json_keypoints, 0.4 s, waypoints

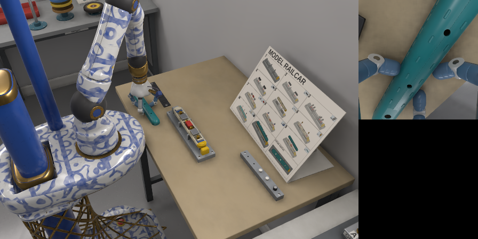R 292 201 2, 0 0 -100, -100 -4 0, 42, tips 0 -32 134, 23 15 132, -23 15 132. Base. Camera -10 -893 950, 29 68 -67, 91 -42 -3
{"arm": {"points": [292.2, 201.1, 122.2, 322.8, 202.4, 2.1, 261.0, 200.1, 2.2], "thumb": [0.0, -32.5, 133.8], "index": [22.8, 14.8, 131.6], "middle": [-22.6, 15.0, 131.7]}, "base": [0.0, 0.0, 0.000]}

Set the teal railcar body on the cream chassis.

{"arm": {"points": [300.6, 186.1, 171.5, 323.8, 182.3, 51.5, 277.2, 190.3, 51.5], "thumb": [0.0, -27.1, 131.5], "index": [20.2, 10.8, 130.4], "middle": [-20.7, 10.9, 130.6]}, "base": [0.0, -0.2, 0.000]}
